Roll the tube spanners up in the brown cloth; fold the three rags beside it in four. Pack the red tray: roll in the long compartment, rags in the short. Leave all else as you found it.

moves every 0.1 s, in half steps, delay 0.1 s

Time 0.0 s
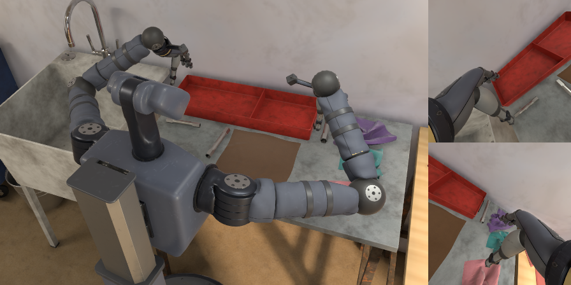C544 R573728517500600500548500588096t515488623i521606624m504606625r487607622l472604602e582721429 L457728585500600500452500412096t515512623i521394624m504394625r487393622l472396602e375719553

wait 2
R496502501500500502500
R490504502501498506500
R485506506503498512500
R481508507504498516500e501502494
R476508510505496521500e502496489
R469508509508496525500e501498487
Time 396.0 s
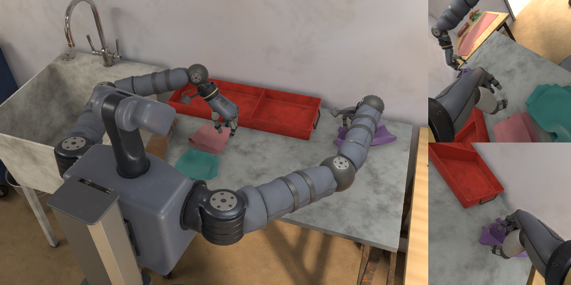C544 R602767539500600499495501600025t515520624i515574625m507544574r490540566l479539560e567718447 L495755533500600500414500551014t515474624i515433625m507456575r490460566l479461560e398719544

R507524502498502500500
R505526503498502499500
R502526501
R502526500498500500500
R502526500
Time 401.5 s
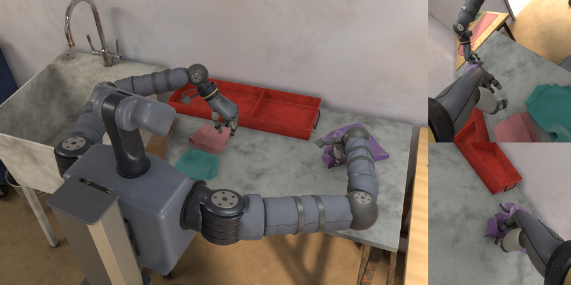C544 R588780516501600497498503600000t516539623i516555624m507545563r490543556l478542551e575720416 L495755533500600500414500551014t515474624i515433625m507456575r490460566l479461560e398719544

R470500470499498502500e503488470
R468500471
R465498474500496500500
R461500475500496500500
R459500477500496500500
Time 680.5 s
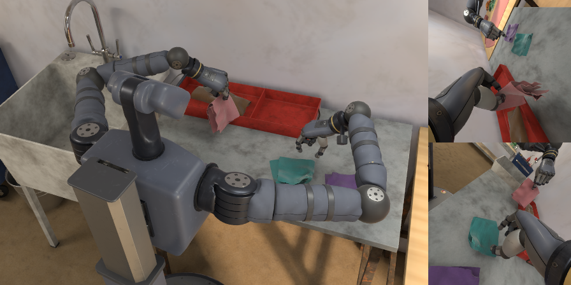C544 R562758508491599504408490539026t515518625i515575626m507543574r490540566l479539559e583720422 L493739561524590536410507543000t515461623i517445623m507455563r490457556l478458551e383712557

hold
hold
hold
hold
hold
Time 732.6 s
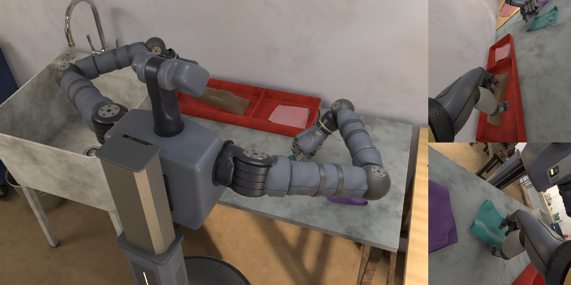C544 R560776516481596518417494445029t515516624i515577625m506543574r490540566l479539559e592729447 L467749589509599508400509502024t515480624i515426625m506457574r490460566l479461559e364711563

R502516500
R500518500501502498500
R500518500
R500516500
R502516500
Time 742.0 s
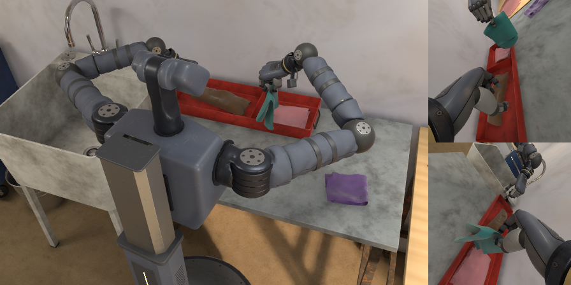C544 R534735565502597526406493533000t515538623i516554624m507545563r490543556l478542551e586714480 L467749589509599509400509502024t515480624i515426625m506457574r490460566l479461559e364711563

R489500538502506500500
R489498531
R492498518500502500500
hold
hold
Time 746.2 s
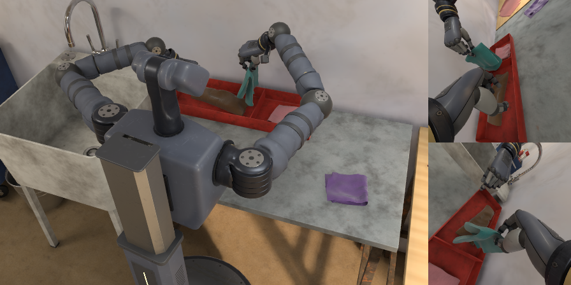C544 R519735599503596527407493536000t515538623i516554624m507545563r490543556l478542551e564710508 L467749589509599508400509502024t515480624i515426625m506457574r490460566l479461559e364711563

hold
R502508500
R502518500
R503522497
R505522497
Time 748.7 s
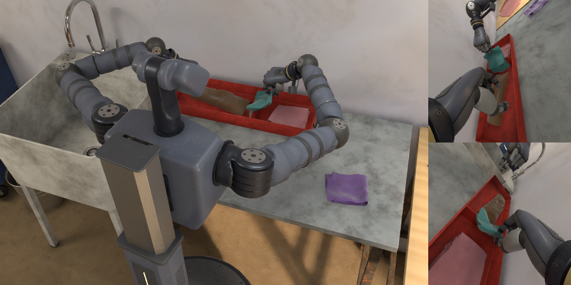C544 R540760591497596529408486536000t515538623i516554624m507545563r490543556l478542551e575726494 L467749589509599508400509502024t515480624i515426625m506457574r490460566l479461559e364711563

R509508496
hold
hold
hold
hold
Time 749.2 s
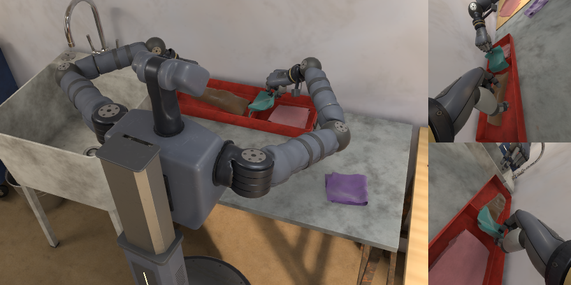C544 R542761590496596529408485536000t515538623i516554624m507545563r490543556l478542551e576728493 L467749589509599508400509502024t515480624i515426625m506457574r490460566l479461559e364711563

hold
hold
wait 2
R506504499500500502500
R513510495
R517512494502500501500
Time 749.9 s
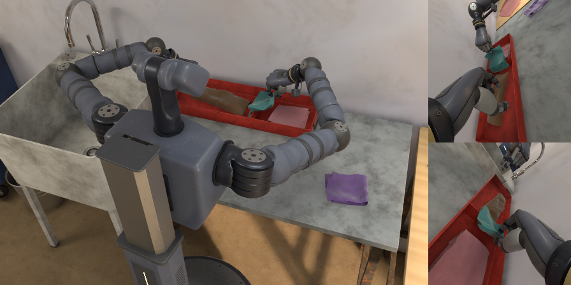C544 R543762589495595529408484536000t515538623i516554624m507545563r490543556l478542551e576728492 L467749589509599508400509502024t515480624i515426625m506457574r490460566l479461559e364711563

R519512493503500503500
R518514491
R520516491501500504500
R523514492
R525516492500500502500
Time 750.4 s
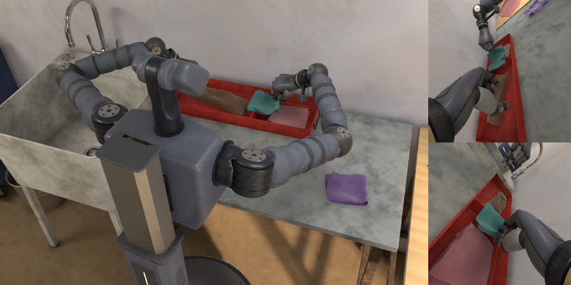C544 R548766587492595531408481536000t515538623i516554624m507545563r490543556l478542551e578732489 L467749589509599508400509502024t515480624i515426625m506457574r490460566l479461559e364711563

R524516490501500504500
R526516490
R526514490500500502500
R524514490500500502500
R524514490501500504500e506502490
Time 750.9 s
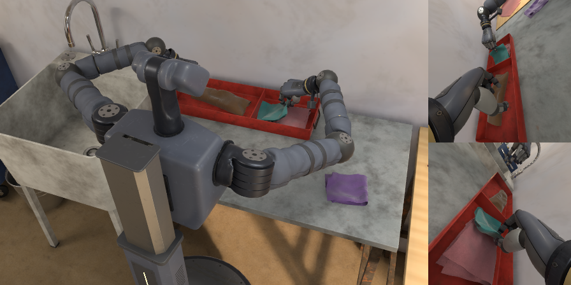C544 R554770585490594532409479535000t515538623i516554624m507545563r490543556l478542551e578734486 L467749589509599508400509502024t515480624i515426625m506457574r490460566l479461559e364711563

R525514492
R525514492
R522514490
R520512491500500502500
R518512491
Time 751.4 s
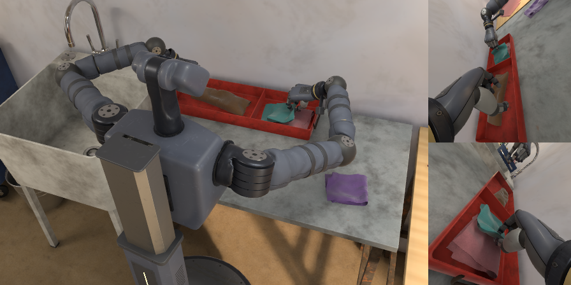C544 R561774582488594532409477535000t515538623i516554624m507545563r490543556l478542551e579735484 L467749589509599508400509502024t515480624i515426625m506457574r490460566l479461559e364711563

R519512493
R515508494
R507504496
hold
hold
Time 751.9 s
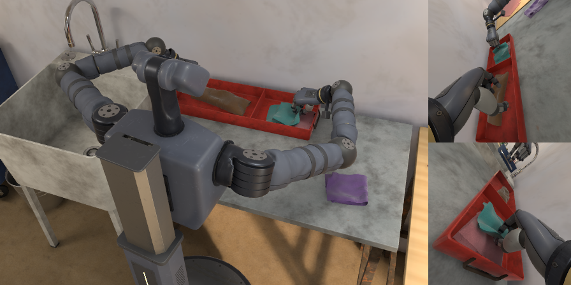C544 R565776581488594532410476535000t515538623i516554624m507545563r490543556l478542551e580736483 L467749589509599508400509502024t515480624i515426625m506457574r490460566l479461559e364711563

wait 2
R500502500t501505499i501496499l500500501
R500506500500502498500t501500500i500501500m500500502r500498503l501498502
R502508500499502494500t500494501i499507501m500499506r500498507l501499504
R502506500499500494500t500493501i499508501m500499506r500498508l501498504
R502502500499500494500t500491501i499509501m500499505l500499503
R502500500498500492500t500495500i499505500r500499503
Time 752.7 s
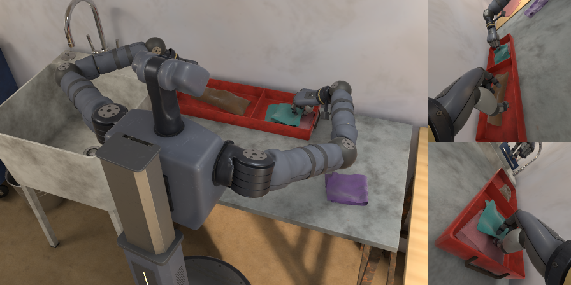C544 R566778581491594532409479536003t515534624i516560625m507544568r490541562l479540555e580736483 L467749589509599508400509502024t515480624i515426625m506457574r490460566l479461559e364711563

R502498500498500492500t500496500i499504500m500500502l500500502
R500498500496500493500t500497500i500503500m499500502r500500501
R500498500496500493500m499500502
R502500500499500494500t500497500i500503500m500500502l500500502
R502500500499500494500m500500502
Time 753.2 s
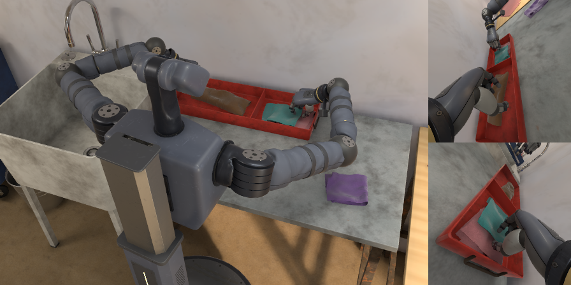C544 R566778581497596529408486536013t515528624i516566625m506544572r490540566l478540557e580734484 L467749589509599508400509502024t515480624i515426625m506457574r490460566l479461559e364711563

R501498498496500493500t500497500i499502500
Rm500499501
R500498500499500496500i500501500
R500500500499500496500
hold
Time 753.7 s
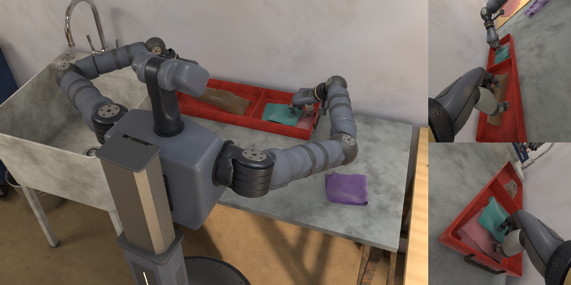C544 R567777580503596527407492537017t515524624i515569625m506543574r490540566l478540559e580733484 L467749589509599508400509502024t515480624i515426625m506457574r490460566l479461559e364711563

hold
R500486500500500498500t500499500i500501500
R498472500497500497500t500498500i500502500
R498462500497500495500
R498460499t500498500i499503500e507472502
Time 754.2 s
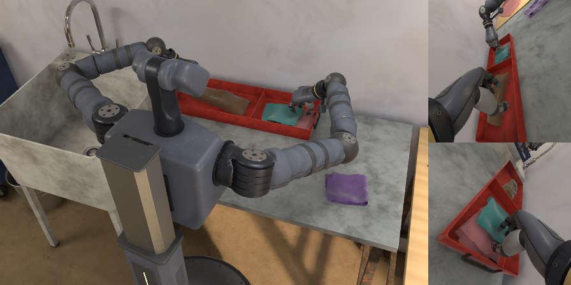C544 R567773580505596526407495537019t515523624i515570625m506543574r490540566l478540559e581730485 L467749589509599508400509502024t515480624i515426625m506457574r490460566l479461559e364711563

R501460496498498499500
R506458492t500498500i500502500
R511460485498498500500
R513464478497496503500t500497500i500502500
R515466476497496505500
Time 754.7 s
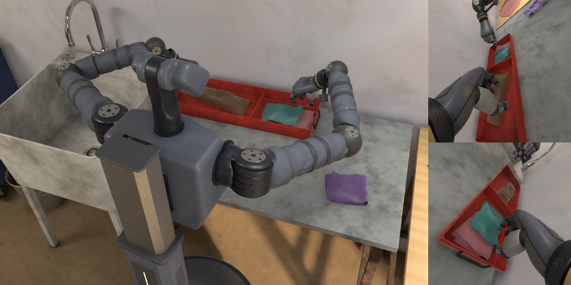C544 R568762578506597524406497535022t515521624i515573625m506543574r490540566l478540559e583724483 L467749589509599508400509502024t515480624i515426625m506457574r490460566l479461559e364711563

R518468473497496505500i500502500
R520474472497496505500
R517480475497496505500
R511488485
hold
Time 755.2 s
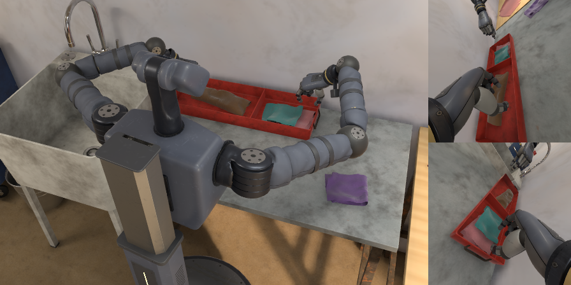C544 R572755571501598522405493532025t515519624i515575625m506543574r490540566l478540559e585722480 L467749589509599508400509502024t515480624i515426625m506457574r490460566l479461559e364711563

hold
hold
hold
R486500512502500500500
R475500525505502497500i500499500
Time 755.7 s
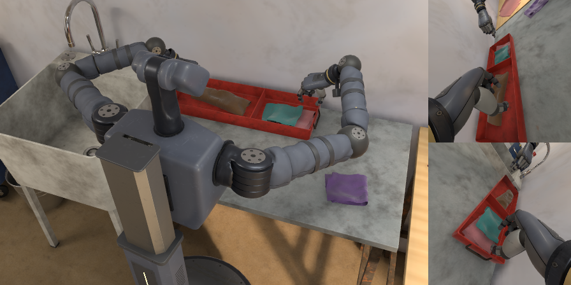C544 R573755571500598522405493532025t515519624i515575625m506543574r490540566l478540559e585722480 L467749589509599508400509502024t515480624i515426625m506457574r490460566l479461559e364711563

R468502530505504495500
R467506533505504495500t501501500e491498514
R465508533507502496500t501500500e490500519
R467508533507502496500i500499500e488504519
R465512533505504497500e486506520
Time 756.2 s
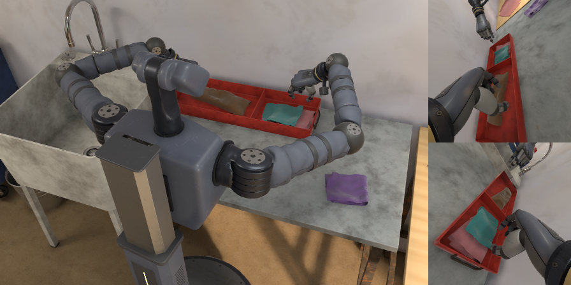C544 R564756579505596526406495534025t515519624i515575625m506543574r490540566l478540559e583722484 L467749589509599508400509502024t515480624i515426625m506457574r490460566l479461559e364711563

R467514533505504495500e486504520
R469516532505502495500t500505499i500495499m500500499r500500499l501500500
R470518530505502497500t500501500i500499500m500501500r500500501
R471520526505502497500t500503500i500496500r500500499
R475522523t500499501i500501501m500500501r500500501l500499501
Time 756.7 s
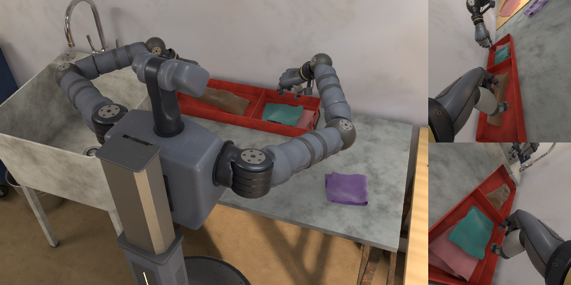C544 R555761589510595531407498536022t515521624i515572625m506544574r490540566l479540559e578725491 L467749589509599508400509502024t515480624i515426625m506457574r490460566l479461559e364711563

R479522522i500501500
R482524519502500500500
R485528514
R486530512
R490532511
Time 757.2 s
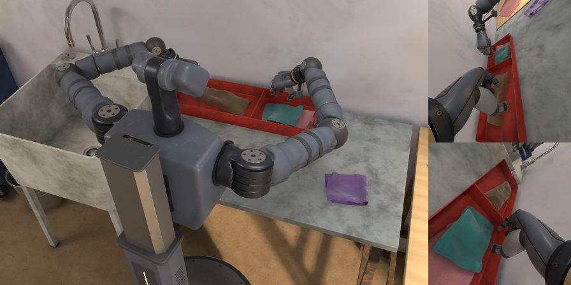C544 R550767594511594532407498536023t515521625i515572625m506543575r490540566l479539560e574727495 L467749589509599508400509502024t515480624i515426625m506457574r490460566l479461559e364711563

R492536508
R493534506
R495530503
R498518500
hold
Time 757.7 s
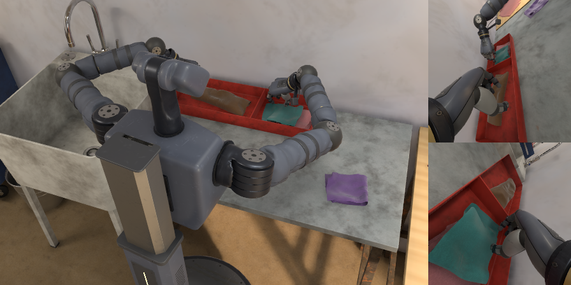C544 R548776596511594532407498536023t515521625i515573625m506543575r490540566l479539560e571732497 L467749589509599508400509502024t515480624i515426625m506457574r490460566l479461559e364711563

hold
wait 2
R500506500500502498500
R500512500e500496502
R500516500
R500512502500500498500
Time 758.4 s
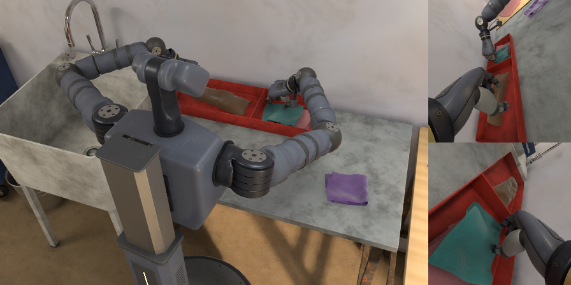C544 R548778596512594532407499537023t515521625i515573625m506543575r490540566l479539560e571732497 L467749589509599508400509502024t515480624i515426625m506457574r490460566l479461559e364711563

R500508500
R500502500
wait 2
Rt500502500i500499500
R502500500t500505499i500496499m500500499r500500499l500501499
R503500497t500503500i500497500m499500500
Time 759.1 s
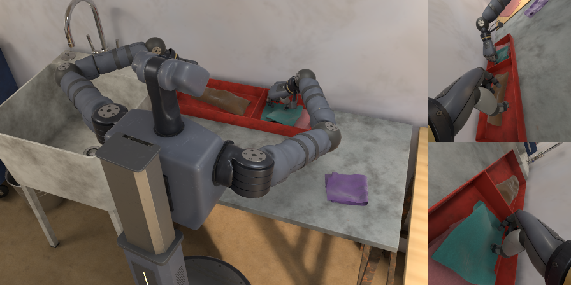C544 R548780597513594532407500537021t515521625i515572625m506543574r490540566l479539560e571732497 L467749589509599508400509502024t515480624i515426625m506457574r490460566l479461559e364711563

R505500497t500503500i500498500m500500499
Rt500507499i500495499m500500497r500500498l500500498
R504502499500500502500t500509498i500492498r500500497l501500497
R506502499m500500497
R505500497t500505499i500495500m500500497r500500497l501501498
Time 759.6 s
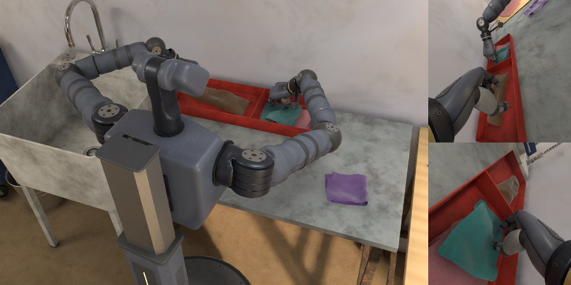C544 R549780596512594532407499537008t515531623i516565624m506543571r490540563l479540557e571732497 L467749589509599508400509502024t515480624i515426625m506457574r490460566l479461559e364711563

R503500497m500500497r500500497l500500498
Rt500502500i500497500m500500497l500500498
R502500500t500503500i500496500m500500497r500500497l500500498
Rt500504499m500500497l500501498
Ri500497499m500500497r500501497l500501498
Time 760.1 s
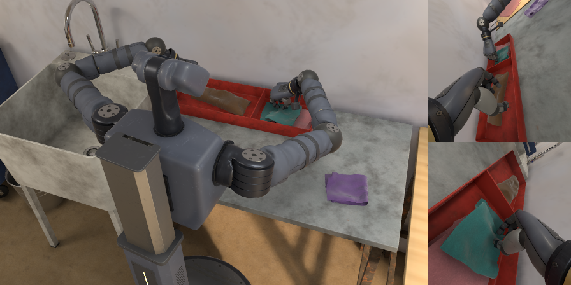C544 R550780596512594532407499537000t515536622i516559624m506543566r490540559l479540553e571733496 L467749589509599508400509502024t515480624i515426625m506457574r490460566l479461559e364711563

Rt500502500i500498499m500501498l500501498
Rt500499501i500501500m500501500r499501499l500501499
Rt500497501i500503501m500501502r499501501l500500501
Rt500497501i499503501m500500504r500500503l500499503
Rt500497501i499502501m500500504r500500503
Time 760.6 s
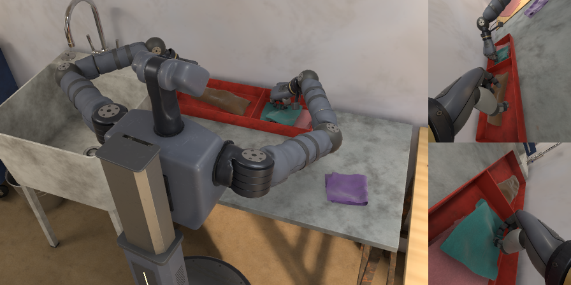C544 R550780596512594532407499537002t515535623i516560624m507544566r490541559l478541553e571733496 L467749589509599508400509502024t515480624i515426625m506457574r490460566l479461559e364711563

Ri500502501m500500504r500500503l501499503
Rt500498501r500500503
Rm500500503l501499502
Rr500499502
Ri499500500m500500502l500500502
Rt500504499i500496499l500500501
R500500500500500502500t501508498i501492498m500500498r500501498l500501498
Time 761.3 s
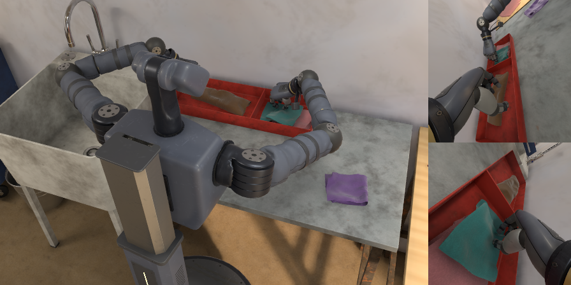C544 R550780596512594532407499537005t515533624i516562625m507544571r490540563l479539557e571733496 L467749589509599508400509502024t515480624i515426625m506457574r490460566l479461559e364711563

R502500500503500503500m500500497r500500497
Rr500500497
R500498498500500502500t500503499i500498499m500500497r500500497l500501498
Rm500500497l500501498
Ri500498500m500500497r500501497l500501498
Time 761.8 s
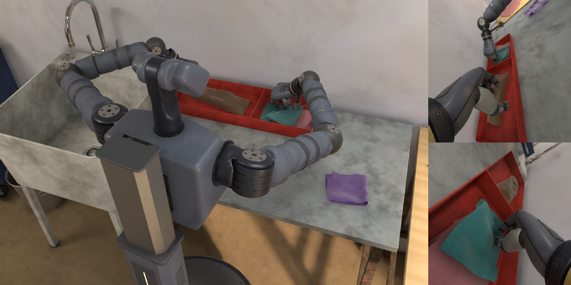C544 R550780596510594533407497537000t516540622i517555623m507544568r490540560l478540555e572733495 L467749589509599508400509502024t515480624i515426625m506457574r490460566l479461559e364711563

Rm500500497l500501498
Rm500500497r500501498l500501498
Rt500503500i500497499
Rm500501498r500501499
hold
Rt500504499i501496499r499501499
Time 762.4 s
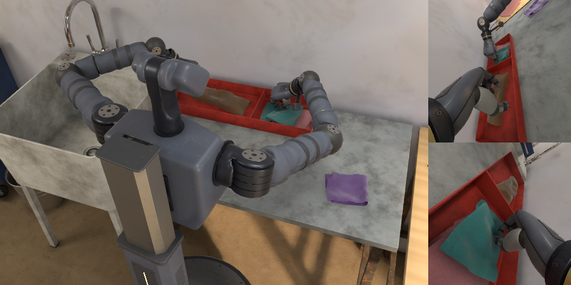C544 R550780596510594533407497537000t516541623i516555624m507545563r490543556l478542551e572733495 L467749589509599508400509502024t515480624i515426625m506457574r490460566l479461559e364711563

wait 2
R500494500501500504500
R500488500504500507500i500495499
R498488500504500507500
R496488501504500507500
R492492502502500508500t500506498i501495498
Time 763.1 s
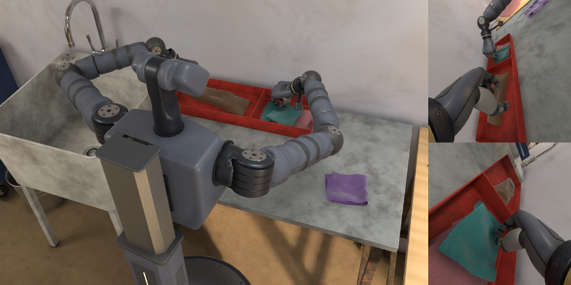C544 R549778596505593535407491537000t516540623i516555625m507545563r489543556l478542551e572734495 L467749589509599508400509502024t515480624i515426625m506457574r490460566l479461559e364711563

R490496502502500508500
R489498505501500506500
R487498505503500503500
R485500506503500503500
R485500506
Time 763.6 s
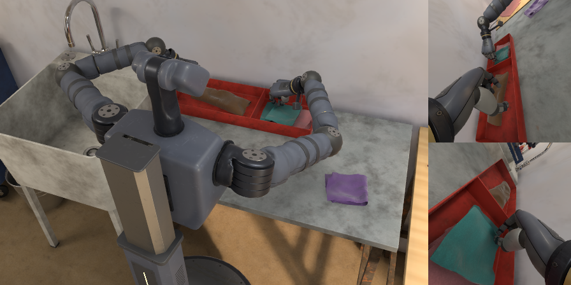C544 R546777597500593537408486537000t516541623i516555624m507545563r489543556l478542551e571735495 L467749589509599508400509502024t515480624i515426625m506457574r490460566l479461559e364711563

R487498505500500502500
R489498505
R492500502
hold
R500500500
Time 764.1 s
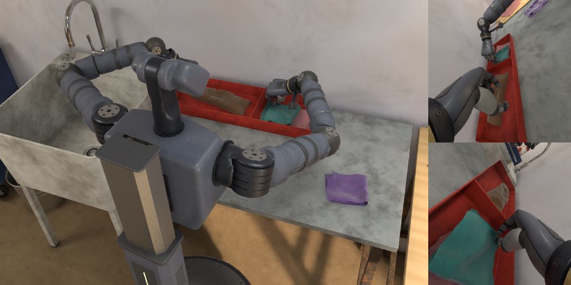C544 R543777598499593538408484537000t516541623i516555624m507545563r489543556l478542551e570736496 L467749589509599508400509502024t515480624i515426625m506457574r490460566l479461559e364711563

hold
hold
R500498500500500502500
hold
R498500500501500504500t500503499i500497499m500500502r500499502l501499501
Rt500496500i500503500m499499507r500499504l501497503
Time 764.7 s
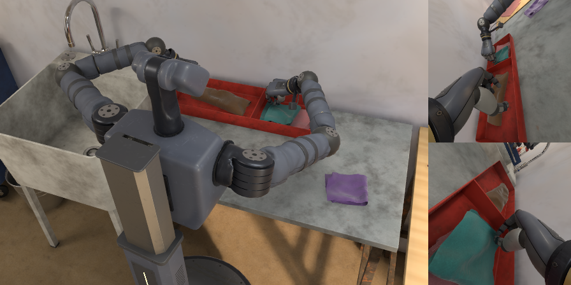C544 R543777598498593538408483537000t516541623i516555624m507545563r489543556l478542551e570736496 L467749589509599508400509502024t515480624i515426625m506457574r490460566l479461559e364711563

R498500500501498504500t499492501i499506501m499500507r500498508l501497506
R498498500501498506500t499491501i499507501m499499509l500499504
Rt500492501i499507501l500500502
R500498498503500503500m500499504r500500502l500500502
R498498499503500503500t500495500i499504500r500500502
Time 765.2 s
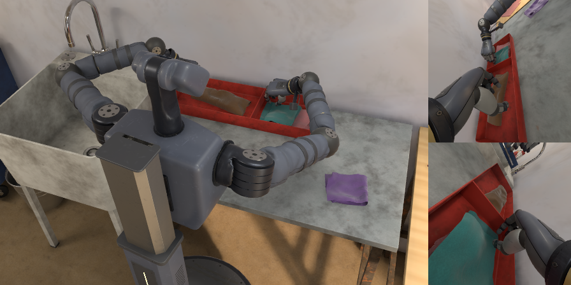C544 R542776599494592539409479536007t515531624i516563625m506543573r490540564l478540557e570737496 L467749589509599508400509502024t515480624i515426625m506457574r490460566l479461559e364711563

R498496500501500504500
R497496503501500504500t500496500i500504500l501500501
R498496500l501500501
hold
hold
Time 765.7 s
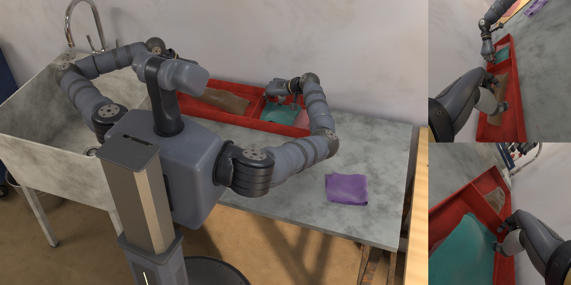C544 R542776599491591540410476535015t515526624i516568626m506543574r490540566l479539559e570738495 L467749589509599508400509502024t515480624i515426625m506457574r490460566l479461559e364711563

hold
R502482500497500497500t500497500i499503500
R504466499492500494500t500496500i499504500
R505460495492500492500t500496500i500504500
R508462492492500494500t500497500i500503500e511464503
R515464486492500494500
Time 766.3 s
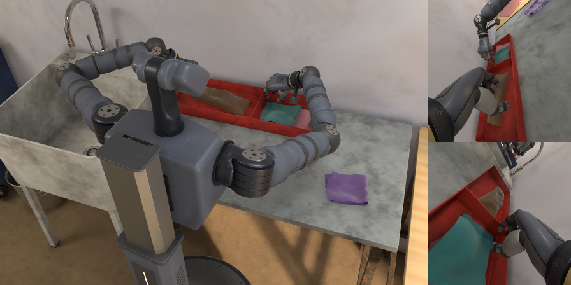C544 R543769598496593536409482536021t515522624i515572626m506543574r490540566l479539559e571731497 L467749589509599508400509502024t515480624i515426625m506457574r490460566l479461559e364711563

R520466483492498494500t500498500i500502500
R525470477492498494500
R530470472493498496500
R535474467493496496500t500499500
R541476463493496498500t500499500i499501500
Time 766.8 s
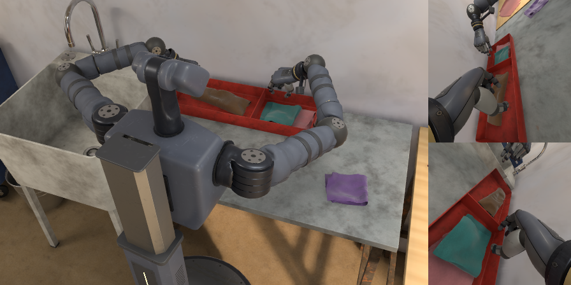C544 R549761592500596529407489536024t515520624i515574626m506543574r490540566l479539559e575726495 L467749589509599508400509502024t515480624i515426625m506457574r490460566l479461559e364711563

R542482461495496497500
R542488461498496499500t500499500i500501500
R540492461498496499500
R535496467e519492475
R520498481498498500500
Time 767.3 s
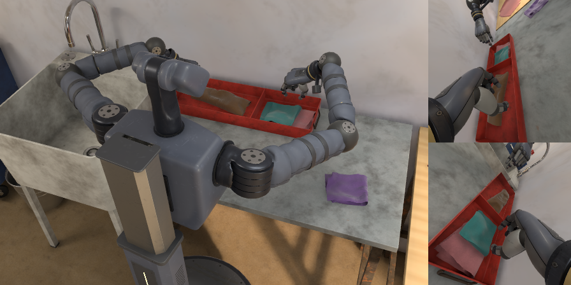C544 R561756581501597526406493533025t515519624i515575626m506543574r490540566l479539559e582723486 L467749589509599508400509502024t515480624i515426625m506457574r490460566l479461559e364711563

R506500492
hold
hold
R508500484
R518500465
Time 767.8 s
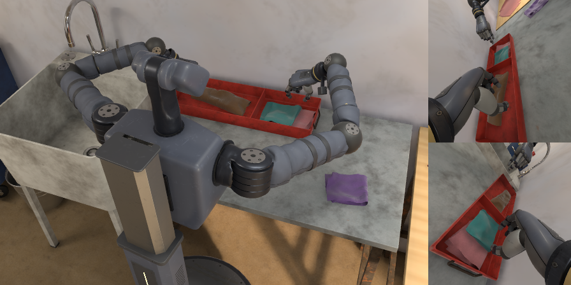C544 R563756579501597525406493532025t515519624i515575626m506543574r490540566l479539559e583723484 L467749589509599508400509502024t515480624i515426625m506457574r490460566l479461559e364711563

R524500455502498500500
R523500451t501499501i500501500
R525500449
R526500446t500499500
R527500442500498500500
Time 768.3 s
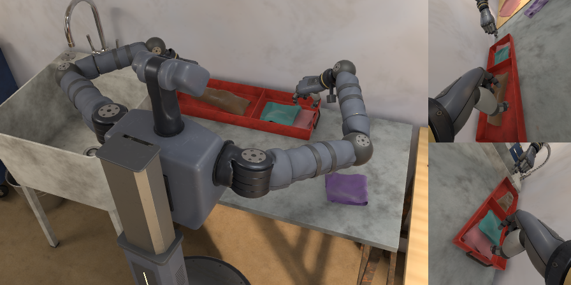C544 R569756567501597526405493531027t515518625i515576626m506543574r490540566l479539559e588724473 L467749589509599508400509502024t515480624i515426625m506457574r490460566l479461559e364711563

R530500439e519496444
R530502437500498500500e518492438
R532502437
R531502435500498500500
R533502434
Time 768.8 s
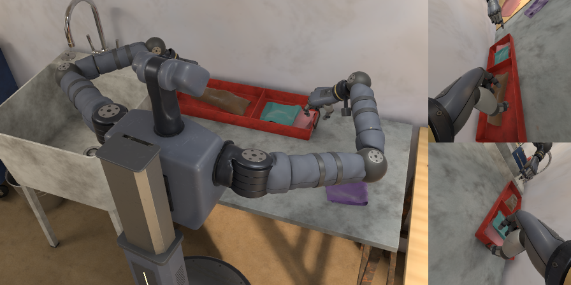C544 R577757550501596527405493530027t515518624i515576626m506543574r490540566l479539559e593724457 L467749589509599508400509502024t515480624i515426625m506457574r490460566l479461559e364711563

R533502432500498500500
R533502432500496500500
R535504432
R535504432498498500500t500499500i500501500
R534504430
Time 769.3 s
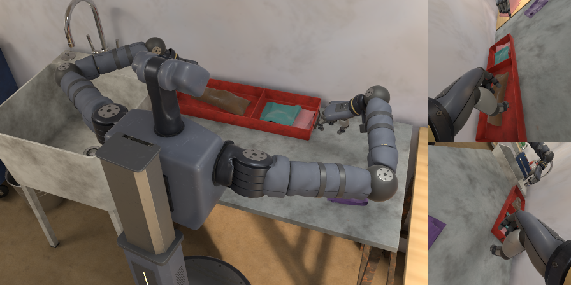C544 R586757531501596527404493528027t515518624i515576626m506543574r490540566l479539559e594722439 L467749589509599508400509502024t515480624i515426625m506457574r490460566l479461559e364711563

R534506428500496500500
R537510425500496498500
R539514423500496498500
R539516425
R538520427498498499500
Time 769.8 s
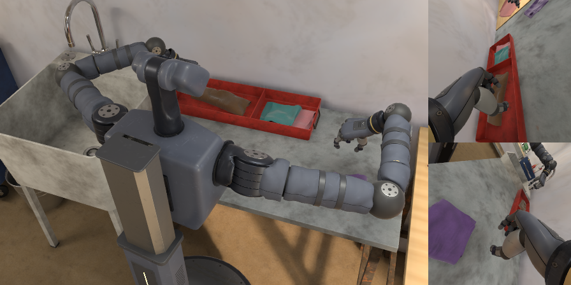C544 R597760508501596527403494525028t515517624i515577626m506543574r490540566l479539559e591717420 L467749589509599508400509502024t515480624i515426625m506457574r490460566l479461559e364711563

R533524434498496499500
R527524442
R523526451500498498500
R520528462
R514528474
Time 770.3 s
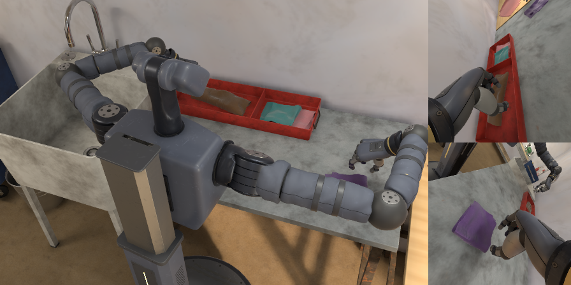C544 R605767492502596527403495523028t515517624i515577626m506543574r490540566l479539559e588713411 L467749589509599508400509502024t515480624i515426625m506457574r490460566l479461559e364711563

R510530481
R507538486
R504542491
R501526498
hold
